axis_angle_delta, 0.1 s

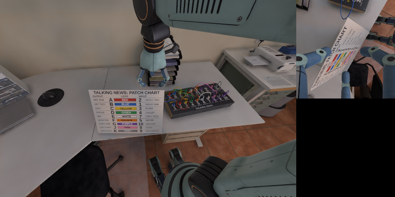R 353 57 1109, 13 -6 -99, -93 35 -14, 64, tips 0 -40 147, 35 20 147, -34 20 147. Base. Camera 54 184 1394, 58 -21 -79, -34 -94 0

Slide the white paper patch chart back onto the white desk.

done
